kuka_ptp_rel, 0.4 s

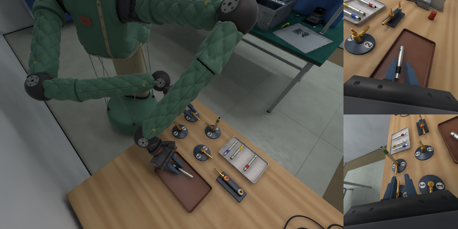R joints 74 -16 -91 93 41 -52 64, 485 590 101, 21 76 -62, 86 -44 -25, 21. L joints -58 129 23 111 52 -79 139, 729 577 22, 25 72 -64, 94 -33 0, 23. Torso joints 598. Camera 946 575 735, -56 -10 -82, -20 98 2

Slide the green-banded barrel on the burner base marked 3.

L: PTP_REL {A1 4.79, A2 -1.40, A3 -0.81, A4 1.39, A5 3.18, A6 0.28, A7 -7.26}
